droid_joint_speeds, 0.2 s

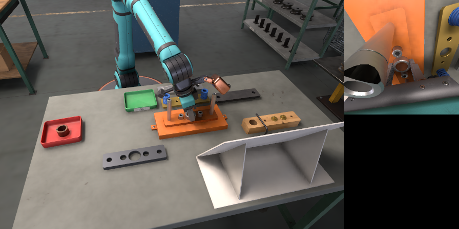R joints -32 9 99 16 68 -80, 617 412 52, -7 25 -97, -96 -29 0, 41. Camera 1274 381 668, -72 -5 -69, -8 100 1

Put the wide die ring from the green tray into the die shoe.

[0.00, 0.00, 0.00, 0.00, 0.00, 0.00, 0.36]
